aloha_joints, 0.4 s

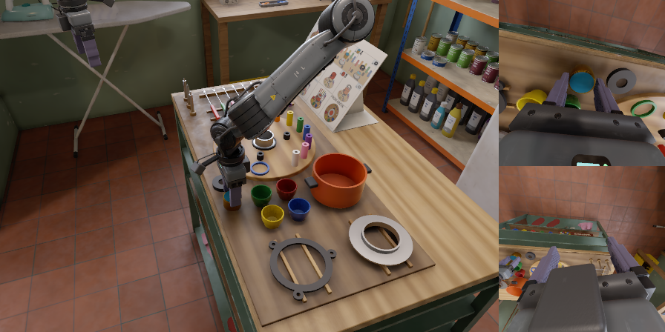R joints 25 -6 -14 79 1 -105 15, 554 -106 318, 0 0 -100, 0 -100 0, 94. L joints 12 31 -29 61 -50 -44 -129, 389 346 51, 0 0 -100, -27 -96 0, 48. Torso joints 771. Base. Camera 745 921 735, -44 -61 -65, -81 58 0
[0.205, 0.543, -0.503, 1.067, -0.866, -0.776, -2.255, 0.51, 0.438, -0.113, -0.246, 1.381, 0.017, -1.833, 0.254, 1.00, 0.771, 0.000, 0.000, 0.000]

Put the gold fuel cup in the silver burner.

[0.157, 0.563, -0.432, 1.189, -0.958, -0.839, -2.185, 0.45, 0.438, -0.113, -0.246, 1.383, 0.017, -1.835, 0.254, 1.00, 0.771, 0.000, 0.000, 0.000]
